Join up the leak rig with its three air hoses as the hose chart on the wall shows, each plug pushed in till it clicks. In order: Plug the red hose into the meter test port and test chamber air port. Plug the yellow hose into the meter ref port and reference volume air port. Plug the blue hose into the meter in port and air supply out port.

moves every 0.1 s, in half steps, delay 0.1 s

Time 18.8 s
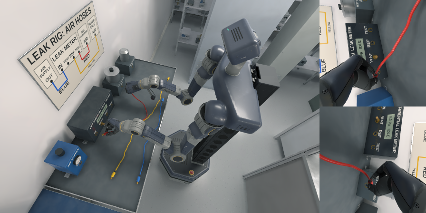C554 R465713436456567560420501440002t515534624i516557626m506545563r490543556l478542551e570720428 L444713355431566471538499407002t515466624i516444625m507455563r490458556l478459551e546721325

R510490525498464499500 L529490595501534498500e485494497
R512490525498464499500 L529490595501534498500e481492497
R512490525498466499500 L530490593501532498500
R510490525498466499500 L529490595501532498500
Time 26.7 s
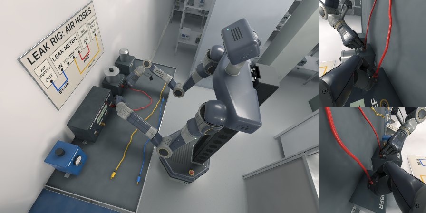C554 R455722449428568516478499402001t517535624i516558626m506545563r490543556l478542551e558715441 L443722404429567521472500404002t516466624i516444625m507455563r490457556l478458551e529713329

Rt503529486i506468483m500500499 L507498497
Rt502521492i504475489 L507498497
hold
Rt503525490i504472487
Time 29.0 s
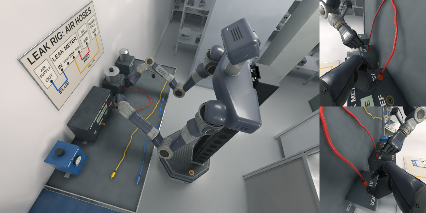C554 R462710450428567516478499402014t515526624i515567625m507544572r490541562l479538557e559716441 L449711400428567521472500404014t515474624i515432626m507458571r490459562l479461558e530713327

R541448507m500500502r500500502l500500502 L534448474m500499502r500500502l500500502
R529464507r500500502 L522464481r500500502
R516480505r500500502l500500501 L512480489r500500502
R506492502 L505492496m499499501
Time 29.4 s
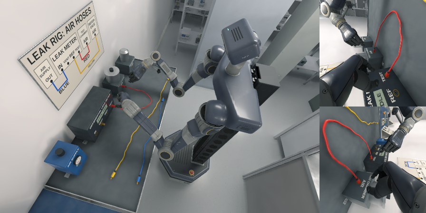C554 R468702451428567516478499402014t515526624i515567625m507543574r490541565l478538559e558715442 L454703396428567521472500404014t515474624i515433625m507458573r490459565l479461560e529712325

Rr500499501 Lr500501501
R503498499 Lm500499501
hold
hold
B499499500
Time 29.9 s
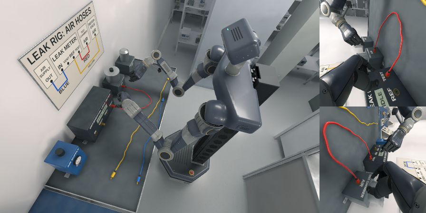C554 R469702451428567516478499402014t515526624i515567625m507543574r490540566l478539559e558715442 L454702396429567521472500404014t515474624i515432625m507457574r490460566l479461560e529712325

B490493500
B477483500
B466475500
B462472500
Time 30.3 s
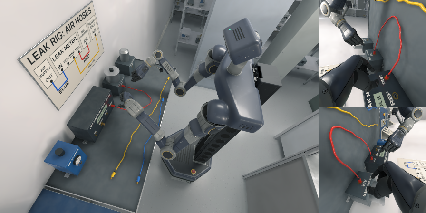C554 R481702456428567516478499402014t515526624i515567625m507543574r490540566l478539559e568715446 L466703400429567521472500404014t515474624i515433625m507457574r490460566l479461560e539713329

B464474500
B472480500
B486490500
hold
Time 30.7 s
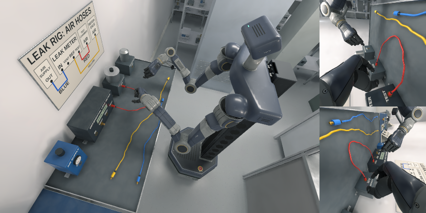C554 R494702461427567515478499402014t515526624i515567625m507543574r490540566l478539559e582715452 L479702406428567520472499404014t515474624i515432625m507457574r490460566l479461560e553712334

hold
hold
hold
hold
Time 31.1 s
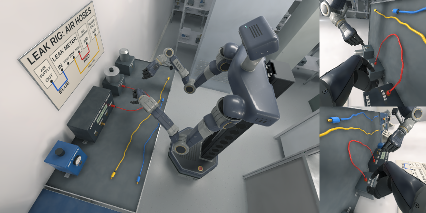C554 R492702460428567516478499402014t515526624i515567625m507543574r490540566l478539559e581715451 L477703405429567521472500404014t515474624i515433625m507457574r490460566l479461560e552712334

hold
hold
hold
hold
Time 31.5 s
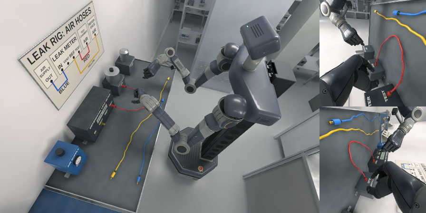C554 R492702460428567516478499402014t515526624i515567625m507543574r490540566l478539559e581715452 L477703405429567520472500404014t515474624i515433625m507457574r490460566l479461560e553712334

R509498501500506500500 L500498488500496500500
R516500505500512500500 L500500474500490500500
R522502507500522500500 L496502455500482500500
R529502510502530501500 L492502440499476502500
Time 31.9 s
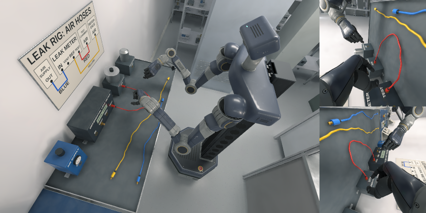C554 R494702462430567522469499405014t515526624i515567625m507543574r490540566l478539559e585717450 L477703399427567515479500402014t515474624i515433625m507457574r490460566l479461560e555714333

R533502512502534501500 L488502430499472502500
R535504513502536501500 L488502427500470500500
R536504514502538501500 L487502425500470500500
R535504513500538500500 L487502425499470502500
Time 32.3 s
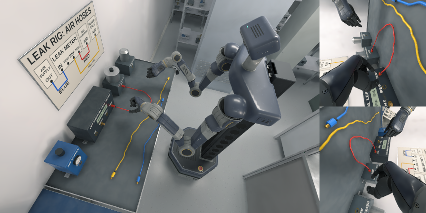C554 R503703466439567543442500419014t515526624i515567625m507543574r490540566l478539559e594721447 L473704380426567497504500400014t515474624i515433625m507457574r490460566l479461560e561717332

R533502515500538500500 L487502425499470502500
R533504515502538501500 L486504426499470502500
R533504515502536501500 L486502426499468502500
R533504515501536498500 L487502425500468500500
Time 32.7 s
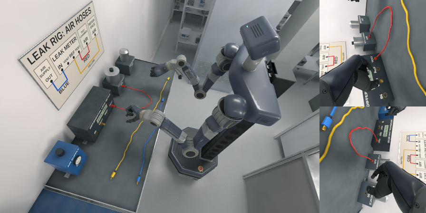C554 R509704469451566557424500435014t515526624i515567625m507543574r490540566l478539559e602724446 L470705366427566482524499403014t515474624i515433625m507457574r490460566l479461560e565719331

R532504516501538498500 L487504425500470500500
R532504516502538501500 L486504426499470502500
R533504515502538501500 L486502426499470502500
R533502515502538501500 L486502426499470502500
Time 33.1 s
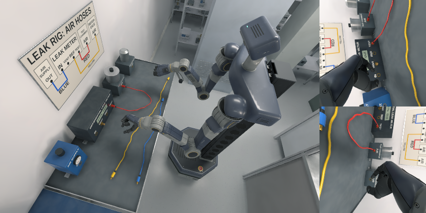C554 R518705473472566570407500463014t515526624i515567625m507543574r490540566l478539559e607725445 L466706346434566464548499412014t515474624i515433625m507457574r490460566l479461560e567719331

R532504516502538501500 L487502425499470502500
R533504519501538498500 L485502424499470502500
R533504519501536498500 L484502425500470500500
R532504516500536500500 L486502426500470500500
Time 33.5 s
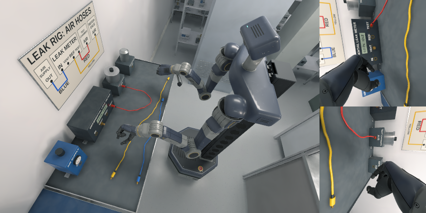C554 R524706477490565575401500487014t515526624i515567625m507543574r490540566l478539559e608725444 L464707331442566451564500423014t515474624i515433625m507457574r490460566l479461560e567719330

R532504516502538501500 L486502426499470502500
R533504519503538499500 L484502425499470502500
R533504519501538498500 L485502424499470502500
R531504518500538500500 L486502426499470502500
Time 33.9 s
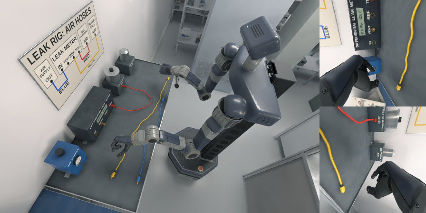C554 R533707481514565575402500519014t515526624i515567625m507543574r490540566l478539559e607725443 L460708312456565438581500442014t515474624i515433625m507457574r490460566l479461560e564717328

R531504518500536500500 L487502429499470502500
R528502519500532500500 L488500435499474502500e482486484
R522502514502524501500 L490500450499480502500
R516502508503516499500 L495500468500486500500
